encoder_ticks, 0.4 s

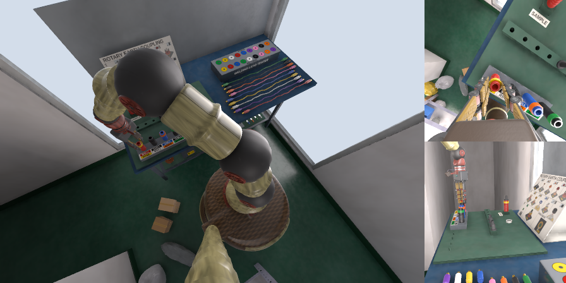R joints -35 20 28 90 0 42 0, 509 338 975, 1 1 -100, 57 -82 0, 30. Torso joints 268. Camera 27 165 1737, 36 -20 -91, -48 -88 0
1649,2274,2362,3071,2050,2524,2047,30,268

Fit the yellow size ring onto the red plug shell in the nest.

1649,2287,2369,3067,2051,2513,2047,21,268
